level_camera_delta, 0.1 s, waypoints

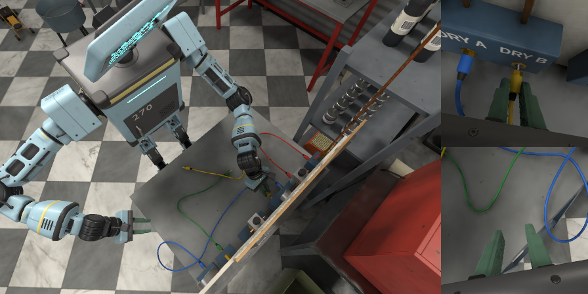R -327 972 120, 65 76 11, 16 1 -99, 29. L 174 1030 270, 44 80 -42, -70 0 -72, 15. Base. Camera 1096, -3 90 44, 100 3 0

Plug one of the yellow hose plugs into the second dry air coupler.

R500499501 L510500490499501499485 B500500500
